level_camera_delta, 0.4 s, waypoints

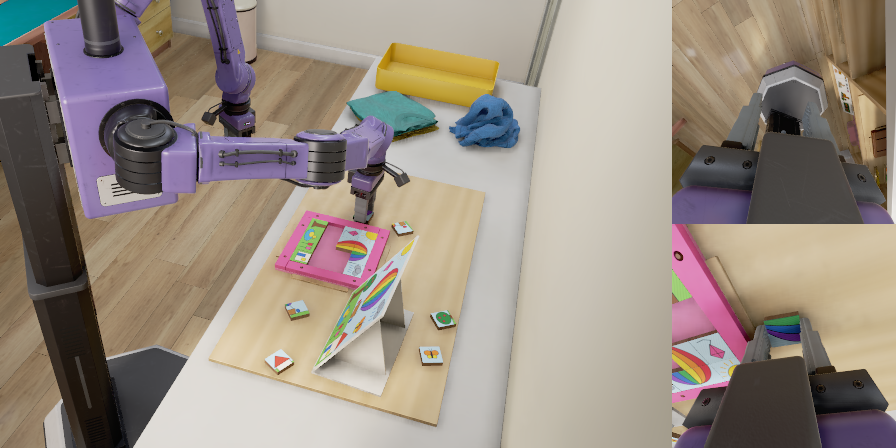R 135 954 1266, 0 100 0, 40 0 92, 38. L -188 914 1433, 0 100 0, 62 0 -78, 51. Base. Camera 1781, 4 62 78, 100 -7 0

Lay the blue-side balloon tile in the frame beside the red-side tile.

R490470480500500500489 L501501501 B500500501
